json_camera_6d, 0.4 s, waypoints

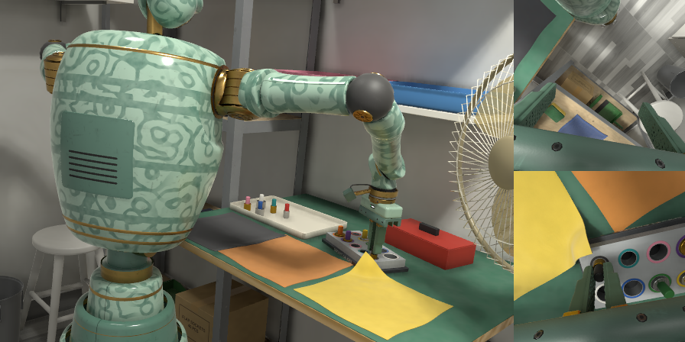R 290 188 1345, -9 97 24, -37 -25 90, 13. L -345 -113 1648, -8 97 22, -94 -15 30, 110. Base. Camera 519, 8 -97 -22
{"right": {"position": [0.290, 0.188, 1.345], "rotation": [-0.926, 0.008, -0.378, -0.368, -0.252, 0.895], "gripper": 0.013}, "left": {"position": [-0.345, -0.113, 1.648], "rotation": [-0.325, 0.185, -0.928, -0.942, -0.148, 0.300], "gripper": 0.110}, "base": [0.000, 0.000, 0.000]}

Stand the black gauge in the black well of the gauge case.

{"right": {"position": [0.290, 0.194, 1.347], "rotation": [-0.926, 0.008, -0.378, -0.368, -0.251, 0.895], "gripper": 0.000}, "left": {"position": [-0.345, -0.113, 1.649], "rotation": [-0.324, 0.185, -0.928, -0.942, -0.148, 0.300], "gripper": 0.110}, "base": [0.000, 0.000, 0.000]}
